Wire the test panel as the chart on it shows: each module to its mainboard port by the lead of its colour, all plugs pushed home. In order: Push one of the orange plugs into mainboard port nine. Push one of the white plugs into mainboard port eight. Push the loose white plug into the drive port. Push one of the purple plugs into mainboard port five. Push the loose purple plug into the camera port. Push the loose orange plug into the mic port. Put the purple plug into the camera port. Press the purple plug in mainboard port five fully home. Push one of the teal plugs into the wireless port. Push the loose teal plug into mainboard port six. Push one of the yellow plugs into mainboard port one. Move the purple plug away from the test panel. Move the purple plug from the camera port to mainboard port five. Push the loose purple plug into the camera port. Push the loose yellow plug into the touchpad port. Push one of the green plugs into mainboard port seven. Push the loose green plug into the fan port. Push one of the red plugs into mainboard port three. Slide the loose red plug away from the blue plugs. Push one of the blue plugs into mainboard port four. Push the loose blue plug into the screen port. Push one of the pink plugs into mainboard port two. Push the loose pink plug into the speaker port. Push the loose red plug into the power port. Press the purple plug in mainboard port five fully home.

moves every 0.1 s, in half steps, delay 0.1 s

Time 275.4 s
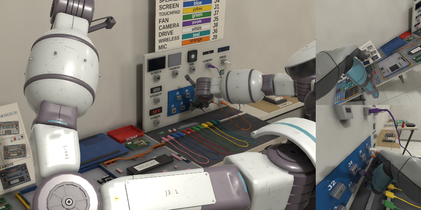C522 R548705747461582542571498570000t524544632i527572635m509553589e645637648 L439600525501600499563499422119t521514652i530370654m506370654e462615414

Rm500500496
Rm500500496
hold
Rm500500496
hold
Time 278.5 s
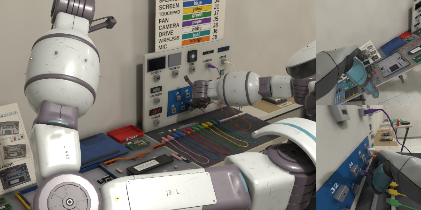C522 R546705748461578549577499564000t521545632i527572635m509555579e642639647 L440600524501600499563499422119t521514652i530370654m506370654e462615414

R484500500
R485502502
hold
hold
hold
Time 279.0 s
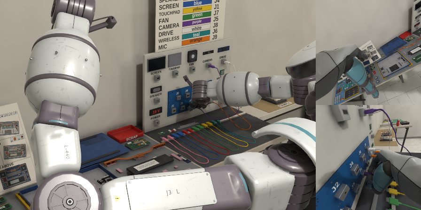C522 R546705748461578549577499564000t523545632i527572635m509555579e642639647 L440600524500600499563499422119t521514652i530370654m506370654e462615414

hold
R492500502t504513495i503485492
R498498501t501504498i501494497e501490502
R499498498t499500500i500501500
R498498497t500499500
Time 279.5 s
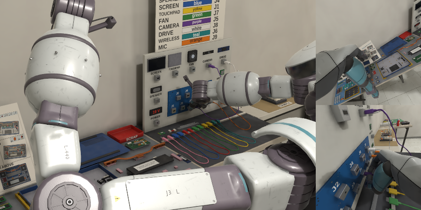C522 R546704748460578549577499564000t524544632i527572635m509555579e642638647 L439600524501600499563499423119t521514652i530370654m506370654e462615414

R504498491
R511494484
R522486475t500498499i500501499
R530480468500498500500t500495499i500505499m500500501
R530480465499488498500t500495501i499505500m500499507e565480503
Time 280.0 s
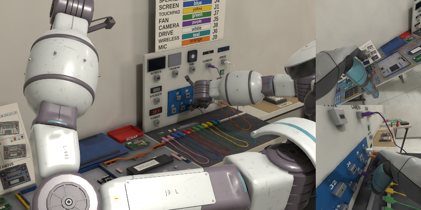C522 R548703744460578549576499564002t524543632i527574635m509555579e647637648 L439600525501600499563499423119t521514652i530370654m506370654e462615414

R530484465498478497500m500498509e577478500
R534484463498472497500m500499509e587480496
R540482457497472499500t500503501i500498500m500500508e594482492
R544480450497472499500t501506500i501495500e598482488
R550480444498472497500i501495500e603482482
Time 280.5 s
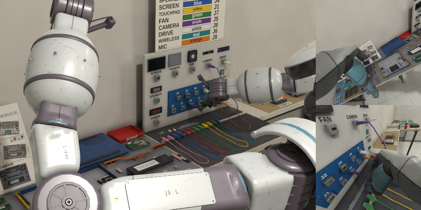C522 R558697732453579539561498579006t524540633i526578635m509554591e673631647 L439600525501600499563499422119t521514652i530370654m506370654e462615414

R555478441498470497500i500495500e603482477
R561482439496470498500t500502500i500495500e608488470
R568488438497472499500t500502500i501495500e613488462
R573498439497472499500t500503500i501495500
R579512445496470498500t500504500i501495500
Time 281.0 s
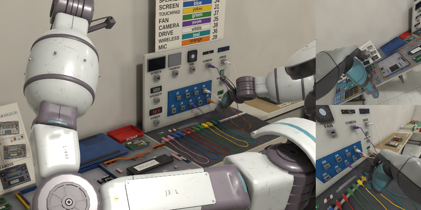C522 R574693715447581525539497592000t524545633i527570636m509554593e702628638 L439600524501600499563499422119t521514652i530370654m506370654e462615414

R580530454496470498500t500504500i500496500
R571554471497472499500t500504500
R557572494497474499500t500499500i499504500e547508469
R526576527497482499500t500495500i499507500e507504496
R495568554t500491499i499510499
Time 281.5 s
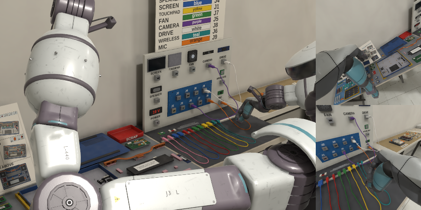C522 R591703706444582511517499599000t524549634i527567636m509554593e719629629 L440600524501600499563499422119t521514652i530370654m506370654e462615414

R472552569t500489500i499511499
R461530575t500489500i499511500
R462516572t500489500i499511500
R464508568t500489502i499510500e438504528
R466502563t500493501e438500526
